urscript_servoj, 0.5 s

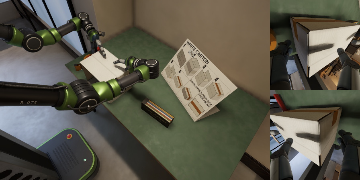R joints 7 38 49 74 -105 91, 635 -107 179, -19 56 -81, 3 -82 -57, 124, tips 0 -71 146, 12 70 147, -12 69 147. L joints 8 34 55 75 -104 94, 627 116 178, -16 -57 -80, 2 -82 58, 125, tips 0 72 146, 12 -71 147, -12 -70 146. Torso joints 689. Base. Camera 277 -612 855, 39 43 -81, 74 -67 0
servoj([0.1155, 0.6597, 0.8558, 1.2936, -1.8298, 1.5867]) # right
rq_move(5) # right
set_thumb([0.000, -0.071, 0.146]) # right
set_index([0.012, 0.070, 0.147]) # right
set_middle([-0.012, 0.069, 0.147]) # right
servoj([0.1388, 0.5940, 0.9630, 1.3113, -1.8068, 1.6387]) # left
rq_move(2) # left
set_thumb([0.000, 0.072, 0.146]) # left
set_index([0.012, -0.071, 0.147]) # left
set_middle([-0.012, -0.070, 0.146]) # left
set_torso([0.689])
set_base([0.000, 0.000, 0.0000])

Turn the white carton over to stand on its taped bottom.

servoj([0.1417, 0.5471, 1.1839, 1.3447, -1.8891, 1.7574]) # right
rq_move(12) # right
set_thumb([0.000, -0.067, 0.147]) # right
set_index([0.012, 0.067, 0.148]) # right
set_middle([-0.012, 0.067, 0.147]) # right
servoj([0.1608, 0.4940, 1.2704, 1.3463, -1.8534, 1.8084]) # left
rq_move(10) # left
set_thumb([0.000, 0.068, 0.147]) # left
set_index([0.012, -0.068, 0.148]) # left
set_middle([-0.012, -0.068, 0.148]) # left
set_base([0.000, 0.000, -0.0002])
